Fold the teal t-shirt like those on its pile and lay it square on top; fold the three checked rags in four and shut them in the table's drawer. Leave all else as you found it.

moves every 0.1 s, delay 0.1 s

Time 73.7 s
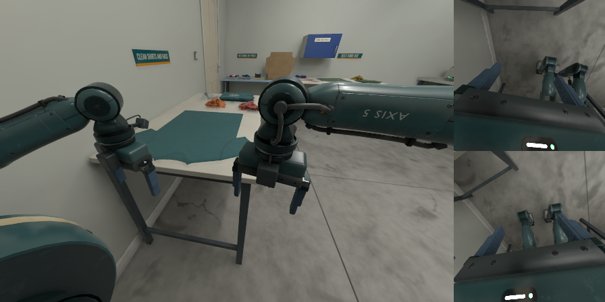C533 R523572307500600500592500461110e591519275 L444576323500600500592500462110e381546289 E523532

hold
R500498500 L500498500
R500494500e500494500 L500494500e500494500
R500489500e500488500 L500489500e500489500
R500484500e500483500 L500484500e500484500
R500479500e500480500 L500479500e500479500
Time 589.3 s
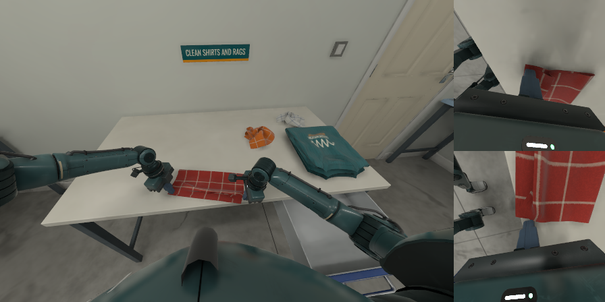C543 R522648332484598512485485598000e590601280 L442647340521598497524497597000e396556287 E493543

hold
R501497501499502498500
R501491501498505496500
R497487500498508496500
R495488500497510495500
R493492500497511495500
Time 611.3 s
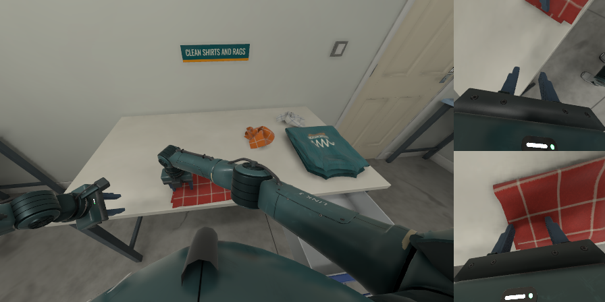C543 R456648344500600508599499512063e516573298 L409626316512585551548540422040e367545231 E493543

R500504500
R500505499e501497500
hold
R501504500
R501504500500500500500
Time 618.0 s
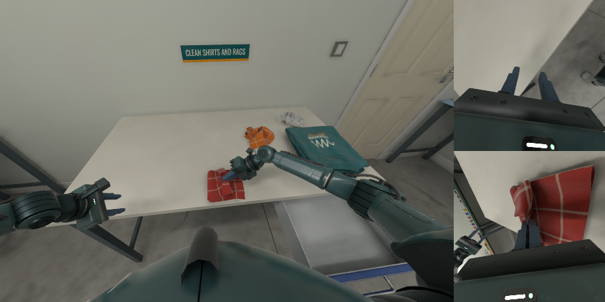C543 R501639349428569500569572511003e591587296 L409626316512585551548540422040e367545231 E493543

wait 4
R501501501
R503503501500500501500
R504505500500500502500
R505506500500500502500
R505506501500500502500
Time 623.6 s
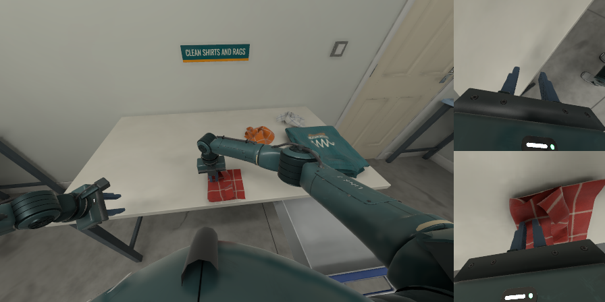C543 R489646354505600500599495511014e545573311 L409626316512585551548540422040e367545231 E493543

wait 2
R500501500
R500502500
R499502500
R499502500
R500502500
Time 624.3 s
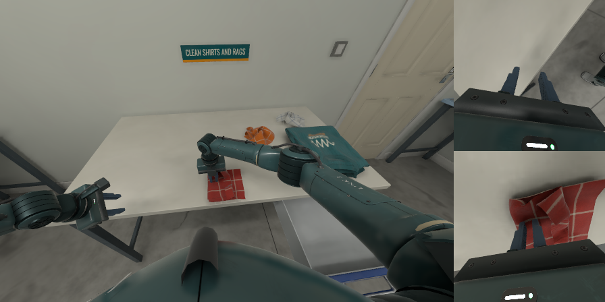C543 R489646354505600500599495511014e545573311 L409626316512585551548540422040e367545231 E493543

R500502500
R500502500500500500510
R502502500
R505502500500500500514
R507502501
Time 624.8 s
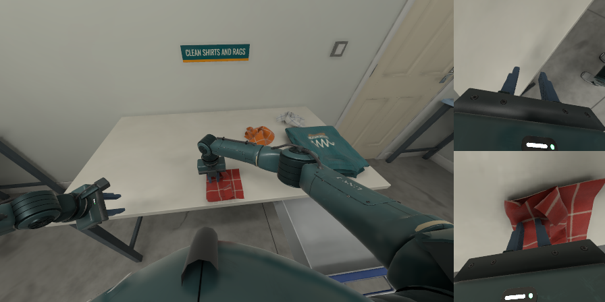C543 R489647354505600500599495512028e545573311 L409626316512585551548540422040e367545231 E493543

R506502501500500500512
R507502501
R507501500500500499513
R507502500
R507502501500500499513
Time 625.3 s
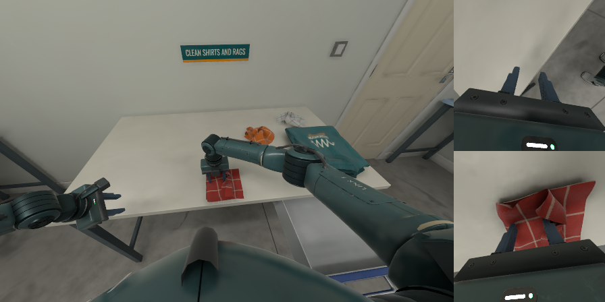C543 R493647354505600501599495512055e549574311 L409626316512585551548540422040e367545231 E493543

R507502501
R506502501500500500512
R507502501
R507502500500500499512
R508502501500500499500
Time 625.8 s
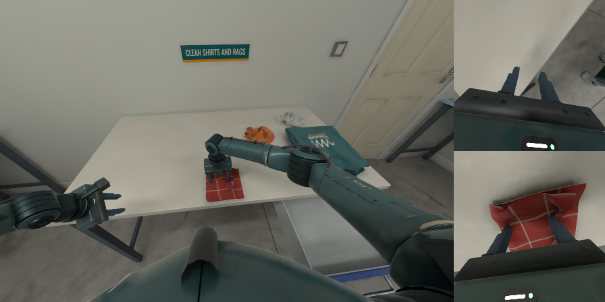C543 R496647354504600501599496512080e552574312 L409626316512585551548540422040e367545231 E493543

R507502501500500499513
R507502501
R507502501500500499513
R507502501
R507502500
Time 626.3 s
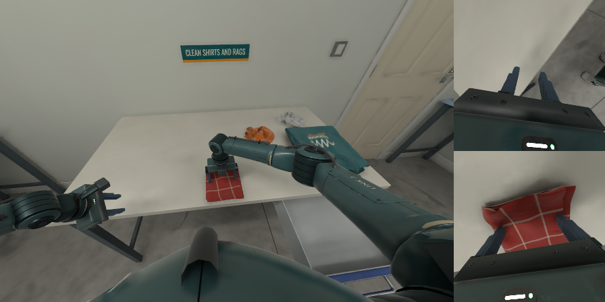C543 R499647355504600501599496512108e555574312 L409626316512585551548540422040e367545231 E493543

hold
hold
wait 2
R502502501500500500497
R502502501500500501490
hold
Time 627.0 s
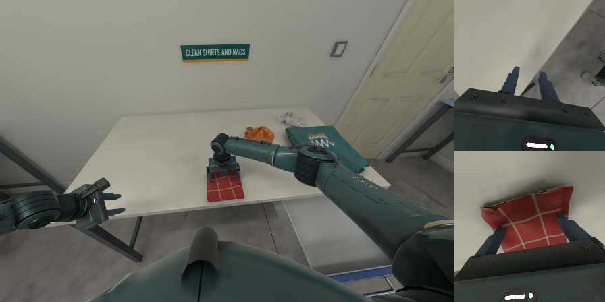C543 R500647355503600501599496512107e557574312 L409626316512585551548540422040e367545231 E493543

R501501500499500501509
R501502500
hold
R500502498
R500502497
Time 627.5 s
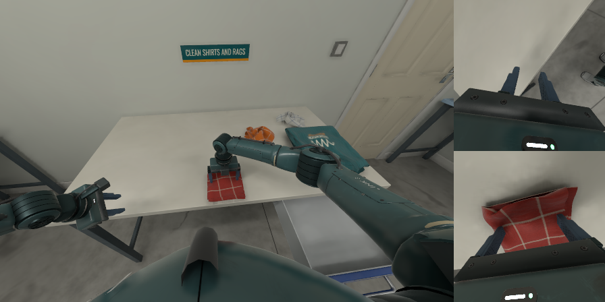C543 R501647355501600500599499512107e558575312 L409626316512585551548540422040e367545231 E493543

R501502495500501499500
R501502493
R501502491500501499500
R502503489
R502503488500501499500
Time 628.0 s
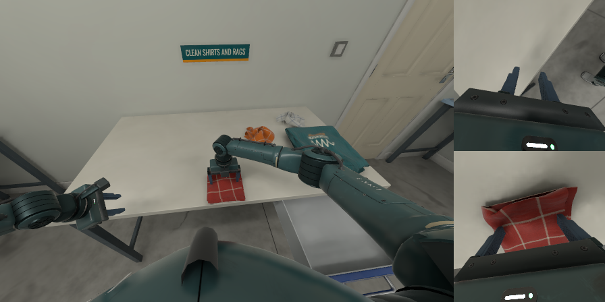C543 R501647353502600500599498510107e560575311 L409626316512585551548540422040e367545231 E493543

R503502487
R503503487499502499500
R502503487
R502502487
R502503488500501499500
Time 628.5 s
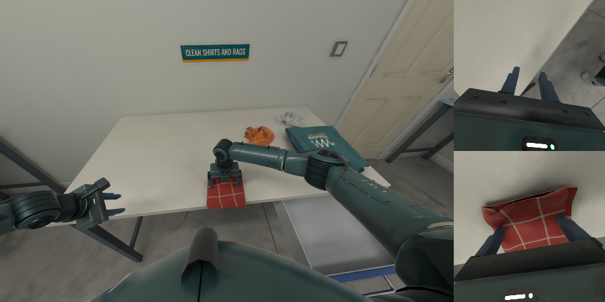C543 R501647347501600500600499508107e564576310 L409626316512585551548540422040e367545231 E493543

R502503490
R502502491
R502503493
hold
R501502498
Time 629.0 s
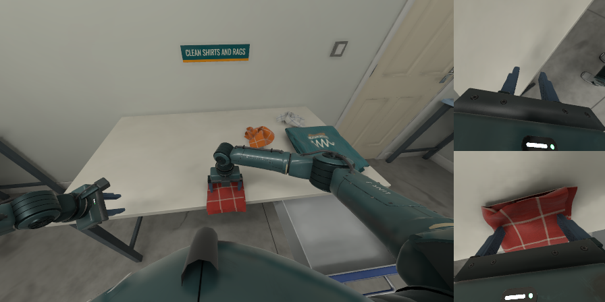C543 R502647342501600501600499507107e567577310 L409626316512585551548540422040e367545231 E493543

R501502498
hold
hold
hold
R501492498500495499496
R501481497500489499490
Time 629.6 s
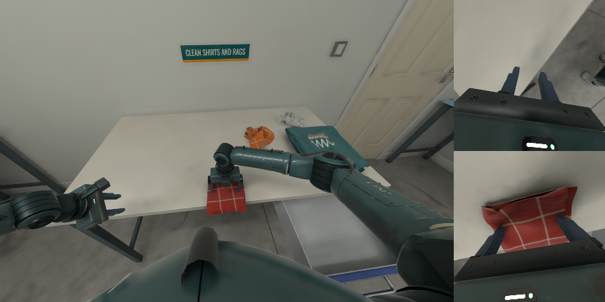C543 R502647341501600500600499507107e567577310 L409626316512585551548540422040e367545231 E493543

R500473498500486500500
R501475498500486500500
R501484499
R500495500500497499500
hold
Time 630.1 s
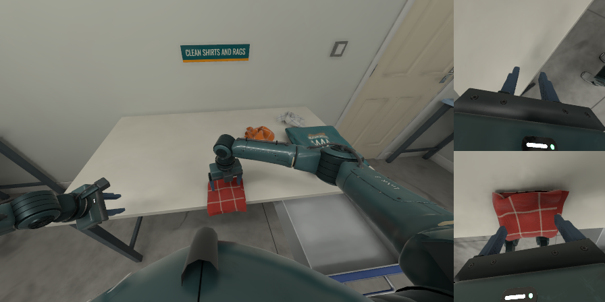C543 R502637340502600501596498526097e570573311 L409626316512585551548540422040e367545231 E493543

R500500500500500500503
hold
hold
hold
B499500500
B492497500
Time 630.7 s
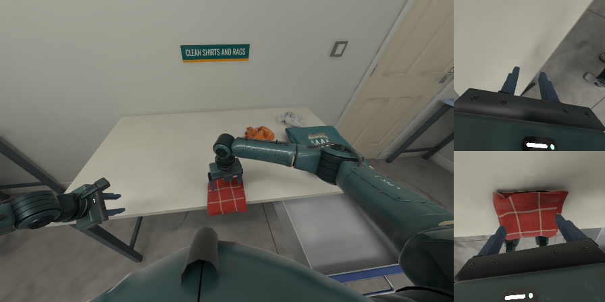C543 R502637340502600501596498527100e570572311 L409626316512585551548540422040e367545231 E493543

B478492499
B463487499
B452484499
R500499499500500500500 B448482499
B450483499
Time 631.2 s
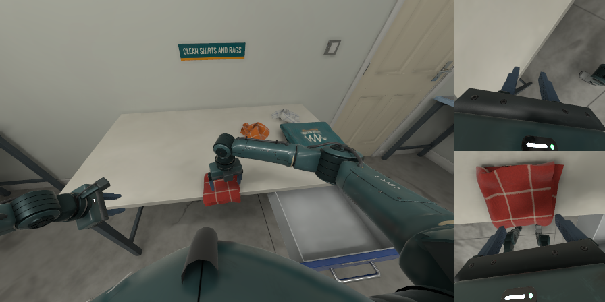C543 R502637340502600501596498527100e570572311 L409626316512585551548540422040e367545231 E493543

B458486499
B471490499
B486495500
hold
hold
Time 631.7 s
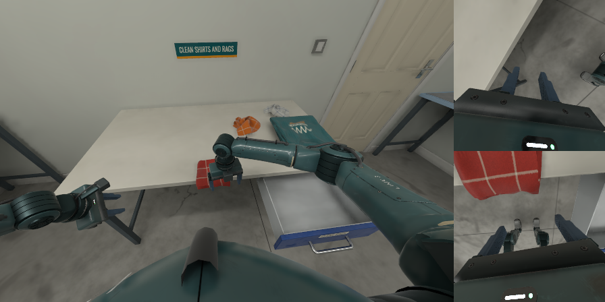C543 R502637341502600501596498527100e569573312 L409626316512585552548541422040e366545232 E493543

hold
hold
hold
hold
R501500499502498500500 L504500500501501501500
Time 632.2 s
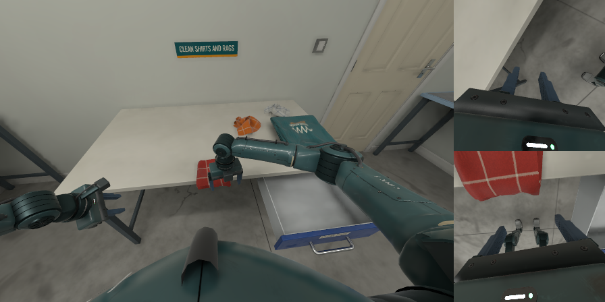C543 R502637340502600500596498527100e570572312 L409626316512585551548540422040e367545231 E493543

R502500498504495500496 L508500500503502501503
R503500498507492499500 L513501501504502502500
R504500498509490499500 L515502502505503503504
R504500498510488499500 L518502502506503503500
R504501498510487499496 L519502502506503503503
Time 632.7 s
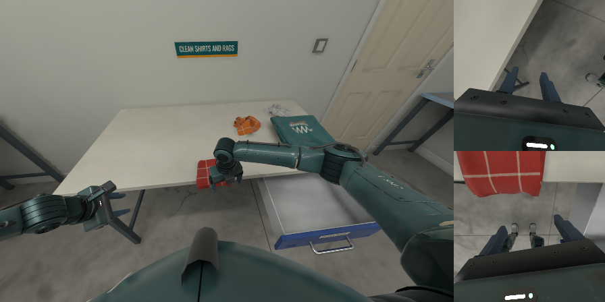C543 R503637340502599510593494537096e573572311 L414627316511583555544546423045e367545234 E493543

R504501498510487500500 L520502503507504503500
R504501498510487499497 L519503504507504504500
R504501498511487499500 L520504504506504504500
R503501499511487499500 L519504504506504503505
R503502499510487499500 L519504504507504503500
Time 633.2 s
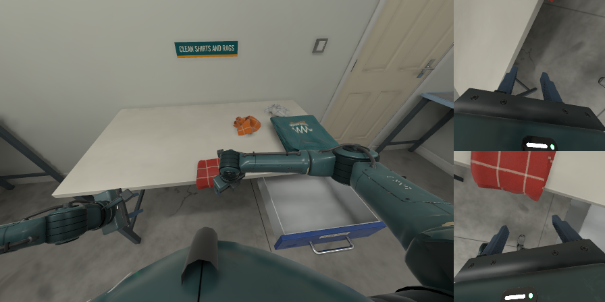C543 R505637339499596529581483556089e578571310 L424628318510576564535557426048e368548242 E493543

R502501499511487499496 L519504504507504503500
R502501499511487500500 L519504505507503504500
R501501499510487500497e509497498 L519505505507503504504
R501501500510488499500 L519505506506504503500
R500501501511487499500 L519505506506504503500
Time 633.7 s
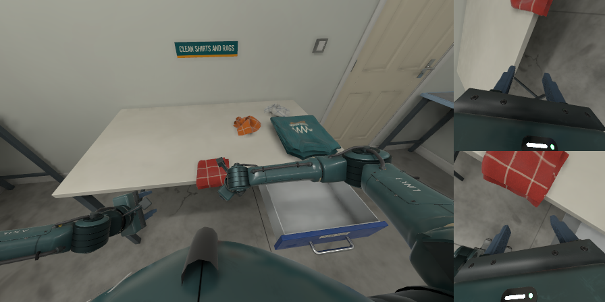C543 R506638338492589545567472568082e584571308 L433630320510569572527567431057e371555251 E493543

R500502501511487499500 L519505506507504504500
R500502501511487499496 L519506505507504504504
R500502502512489497500 L518506506506503503500
R500502502512491496500 L517506507506502502500e514513519
R500502502512491494500 L518506507506501502500
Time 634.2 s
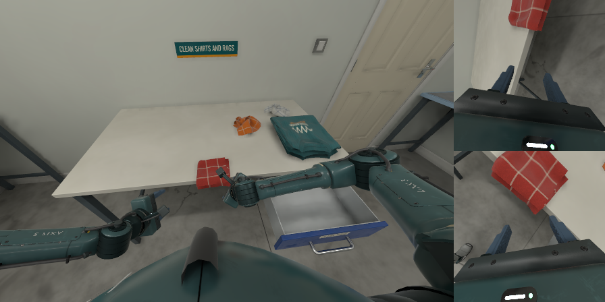C543 R507638338482579559549455575078e587571307 L443633323511561579518577438061e377562260 E493543

R500503503513491493500 L518507508506501503503
R500504503514492493500 L518508508506501503500
R500505503513492494496e494505500 L518509509506501502500
R500506502513492494500e494503501 L518509509506501502500
R500507503513492493495e494505500 L517509510506501502503
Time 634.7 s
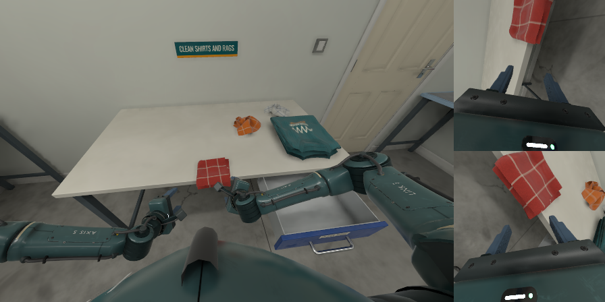C543 R506640340479564574529432567078e586574306 L454637328511551585512584448064e385571269 E493543

R500508503513492493500 L517510511506501502500
R500507503513492493500 L517511511506501503500
R500507504513492493500 L518511511506500503500
R500508504513492493497 L517511511506500502500
R499509503513493494500 L516510511506501502500
